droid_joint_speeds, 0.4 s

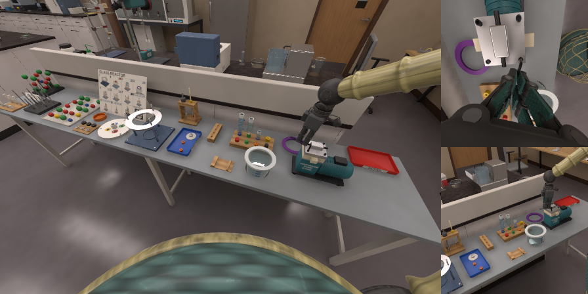R joints 151 42 12 116 -58 -49 -16, 649 -369 208, 5 4 -100, -76 65 -1, 4. Torso joints 625. Base. Head 0 46. Camera 131 -1 695, 70 0 -72, 0 -100 0

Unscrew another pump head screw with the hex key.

[-0.07, 0.35, 0.29, 0.11, -0.23, -0.40, -1.88, 1.00, 0.001, 0.000, 0.000, 0.000, 0.00, 0.00]
